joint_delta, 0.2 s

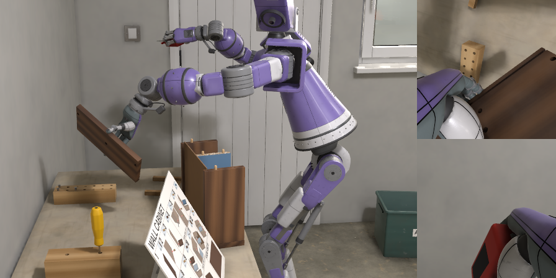R joints 69 59 -21 130 23 -76 -20, 557 -324 452, 67 -66 -34, 73 66 16, 33, tips -4 21 121, 21 65 124, 3 74 126, -16 67 122. L joints 116 74 -100 91 61 -53 -80, 576 523 247, 57 73 -37, -22 57 79, 96, tips 15 20 119, 21 -111 121, 4 -110 124, -12 -110 121. Torso joints 447. Base. Camera -17 2176 791, 16 -94 -29, -99 -16 -1

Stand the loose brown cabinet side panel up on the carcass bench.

R499501501501501500500485t515548480i499475489m501482494r503494498 L497487492455523512372500t495483504i500516505m499510501r500510503 B500500500
